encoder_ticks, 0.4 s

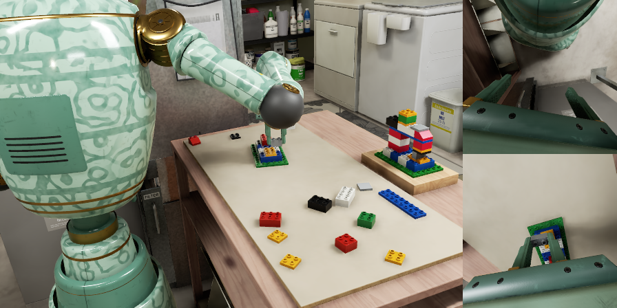R joints -41 50 44 129 101 -116 42, 240 -482 842, 1 0 -100, -7 100 0, 30. L joints -1 4 -46 107 37 -121 87, 244 32 662, 0 0 -100, 0 100 0, 110. Torso joints 293. Base. Camera -903 -473 1321, 91 10 -41, 7 -99 -8
1582,2617,2547,3511,3201,728,2529,30,2041,2090,1520,3265,2467,673,3039,110,293,0,0,2048

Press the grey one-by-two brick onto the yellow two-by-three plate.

1638,2675,2433,3492,3148,794,2518,20,2041,2090,1521,3267,2468,670,3040,110,292,0,0,2048
